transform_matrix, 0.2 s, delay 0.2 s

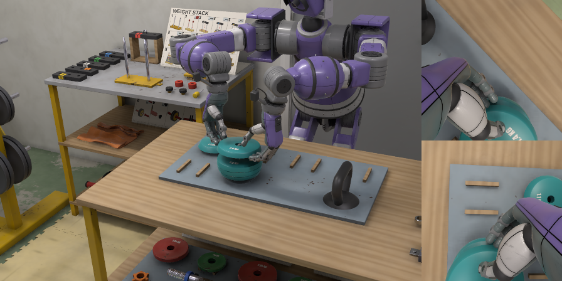R 585 -121 130, 46 57 -68, -30 -62 -72, 30, tips 15 24 124, 21 69 125, 5 69 125, -12 70 122. L 628 -7 131, -4 -73 -68, -18 -66 73, 30, tips 15 -24 124, 21 -69 125, 4 -69 125, -12 -69 122. Base. Camera 1889 553 831, -79 -43 -43, -46 89 -4
right matrix: 0.837 -0.303 0.456 0.585 -0.536 -0.622 0.570 -0.121 0.111 -0.722 -0.683 0.130; gripper: 0.030; thumb: 0.015 0.024 0.124; index: 0.021 0.069 0.125; middle: 0.005 0.069 0.125; ring: -0.012 0.070 0.122
left matrix: 0.982 -0.184 -0.036 0.628 -0.151 -0.661 -0.735 -0.007 0.111 0.727 -0.677 0.131; gripper: 0.030; thumb: 0.015 -0.024 0.124; index: 0.021 -0.069 0.125; middle: 0.004 -0.069 0.125; ring: -0.012 -0.069 0.122
base: 0.000 0.000 0.000

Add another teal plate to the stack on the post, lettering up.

right matrix: 0.835 -0.297 0.463 0.586 -0.540 -0.607 0.583 -0.113 0.108 -0.737 -0.667 0.115; gripper: 0.014; thumb: 0.015 0.025 0.124; middle: 0.005 0.059 0.123; ring: -0.011 0.058 0.118
left matrix: 0.983 -0.179 -0.042 0.624 -0.150 -0.648 -0.747 -0.015 0.107 0.740 -0.664 0.115; gripper: 0.015; thumb: 0.015 -0.024 0.125; index: 0.021 -0.070 0.125; middle: 0.004 -0.060 0.123; ring: -0.011 -0.060 0.118
